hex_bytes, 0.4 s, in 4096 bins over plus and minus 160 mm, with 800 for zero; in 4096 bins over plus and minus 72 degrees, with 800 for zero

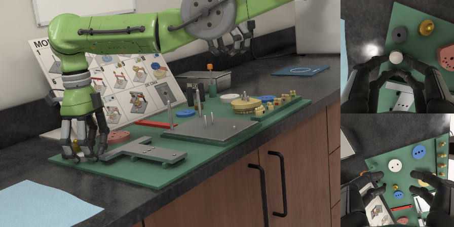R 148 183 1297, 0 100 0, 55 0 -84, 51, tips 18 -33 133, 18 33 132, -18 33 132, -18 -33 132. L -213 304 920, 0 100 0, 45 0 89, 29, tips 18 20 147, 18 -26 146, -18 -10 147, -18 6 147. Base. Camera 327, -3 25 97, 99 13 0

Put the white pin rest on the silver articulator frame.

800800800800800800982800800800800800800800800800800800800800800800800800800EBE8007617CD8008C37CD80089F7AD8007667A8800800800
